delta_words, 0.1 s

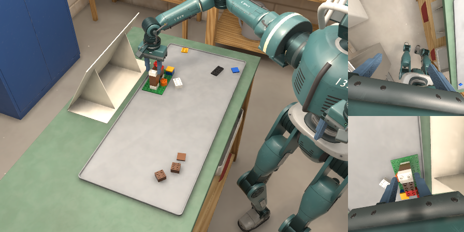R -89 978 1157, 0 100 -1, -94 0 34, 40. L 394 685 509, 0 100 0, -56 0 83, 110. Base. Camera 1089, 0 74 67, 100 0 0

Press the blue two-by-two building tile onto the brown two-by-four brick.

R right 12 up 23 away 4 cw 2 L right 0 B500500500
